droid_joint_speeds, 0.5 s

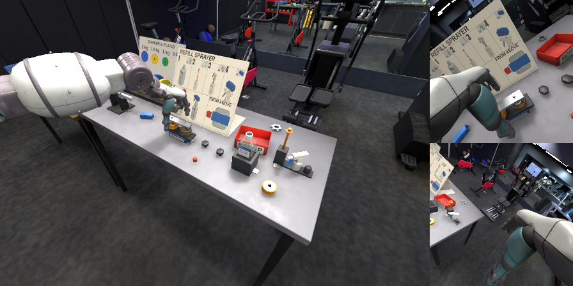R joints 80 105 -16 126 -79 80 -148, 479 -459 1271, 0 1 -100, 100 -1 0, 119, tips 21 -14 152, 30 130 154, 6 130 155. L joints 111 64 -86 102 72 -53 24, 789 328 942, 0 0 -100, -95 32 0, 70, tips 21 4 154, 21 -118 155, 9 -55 92. Torso joints 412. Base. Head 15 42. Camera 225 22 1370, 72 19 -67, 26 -97 0

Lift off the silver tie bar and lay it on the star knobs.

[0.00, 0.00, 0.00, 0.00, 0.00, 0.00, 0.00, 0.00, 0.000, 0.000, 0.000, 0.000, 0.000, 0.000, 0.000, 0.000, 0.000, -0.06, -0.01, -0.01, -0.01, -0.04, 0.05, 0.01, 0.64, 0.000, -0.029, -0.010, 0.003, 0.035, -0.021, 0.000, 0.000, 0.000, 0.000, 0.000, 0.000, 0.000, 0.00, 0.00]
